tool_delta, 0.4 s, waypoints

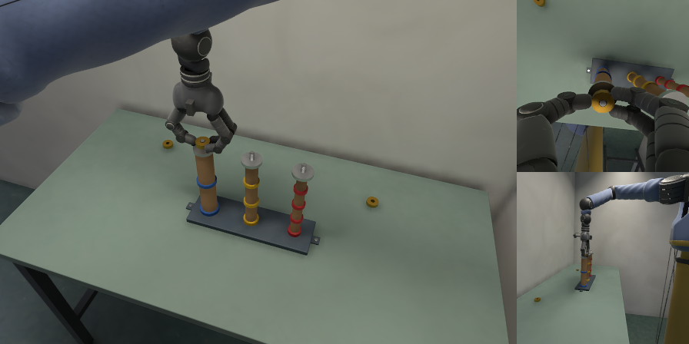R -119 604 689, 0 100 0, 97 0 -24, 25, tips 0 -27 158, 15 21 160, -15 20 160. Base. Camera 859, 2 71 71, 100 -2 0

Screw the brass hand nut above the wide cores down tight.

R500499500500500590485t500507497i500493498m500493497 B500500500
